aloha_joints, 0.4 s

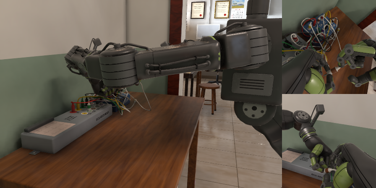R joints 82 28 -91 124 16 -65 113, 468 73 167, 29 58 -76, 92 5 39, 22, tips 17 21 107, 17 73 108, 6 43 74, -10 40 66, -21 39 60. L joints 80 35 -80 71 126 -78 17, 477 83 128, -76 -40 -51, -64 61 46, 1, tips 18 -35 106, 19 -56 107, 7 -45 63, -10 -42 56, -22 -42 51. Torso joints 333. Base. Camera 33 881 333, 40 -89 -23, -91 -41 1
[1.392, 0.618, -1.401, 1.244, 2.198, -1.361, 0.304, 0.01, 0.018, -0.035, 0.106, 0.019, -0.056, 0.107, 0.007, -0.045, 0.063, -0.010, -0.042, 0.056, -0.022, -0.042, 0.051, 1.430, 0.495, -1.582, 2.161, 0.280, -1.139, 1.976, 0.23, 0.017, 0.021, 0.107, 0.017, 0.073, 0.108, 0.006, 0.043, 0.074, -0.010, 0.040, 0.066, -0.021, 0.039, 0.060, 0.333, 0.000, 0.000, 0.000]

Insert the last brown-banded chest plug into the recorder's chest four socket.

[1.392, 0.618, -1.401, 1.243, 2.198, -1.362, 0.304, 0.00, 0.019, -0.042, 0.102, 0.021, -0.049, 0.104, 0.007, -0.045, 0.063, -0.011, -0.043, 0.056, -0.021, -0.042, 0.051, 1.426, 0.479, -1.600, 2.112, 0.283, -1.131, 1.947, 0.14, 0.018, 0.026, 0.107, 0.017, 0.066, 0.108, 0.006, 0.044, 0.074, -0.010, 0.040, 0.066, -0.021, 0.039, 0.060, 0.333, 0.000, 0.000, 0.000]
